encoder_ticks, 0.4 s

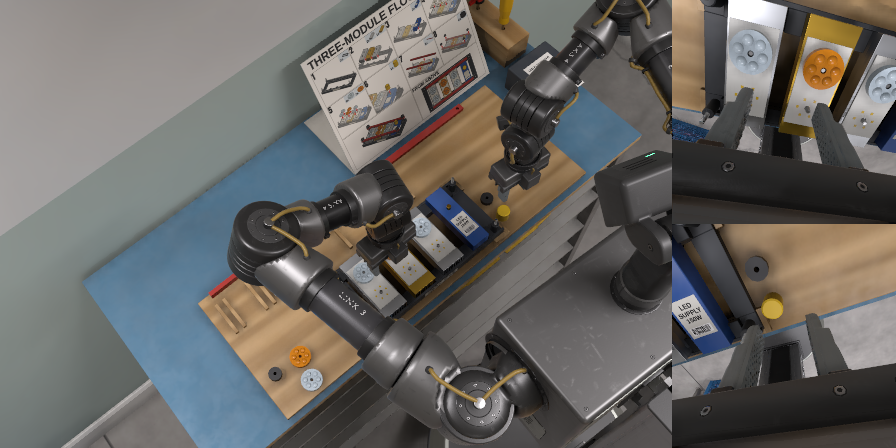R joints 103 20 -118 126 -64 -4 16, 402 -154 113, 0 0 -100, -5 -100 0, 41. L joints 100 20 -112 121 -69 -1 12, 430 147 120, 0 0 -100, 7 -100 0, 57. Torso joints 771. Base. Camera -57 468 1499, 40 -18 -90, -57 -82 -9
3220,2272,702,3486,1325,2008,2228,41,3189,2281,769,3420,1263,2033,2188,57,771,0,0,2048

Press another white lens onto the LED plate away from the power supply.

3218,2272,701,3485,1325,2005,2227,41,3207,2472,725,3548,1256,1987,2112,57,772,0,0,2048
